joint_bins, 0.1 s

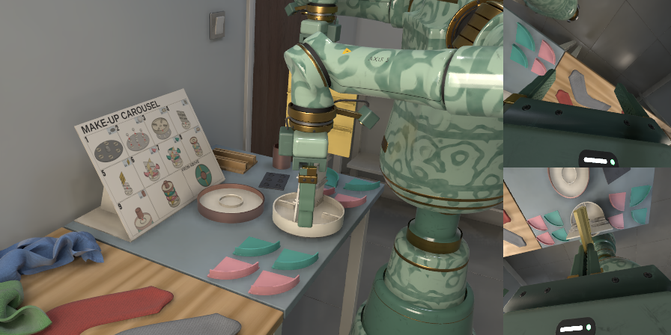R joints 93 26 -75 126 145 -130 -8, 313 -77 1174, 2 -1 -100, -41 -91 0, 3. L joints 121 87 -122 125 121 -103 69, 328 401 1082, -1 -1 -100, 0 100 -1, 110. Torso joints 431. Base. Camera 353 1115 1440, 8 -91 -40, -99 -10 3

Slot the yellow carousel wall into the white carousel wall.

117 129 125 130 114 129 126 0 128 128 128 128 128 128 128 255 128 128 128 128
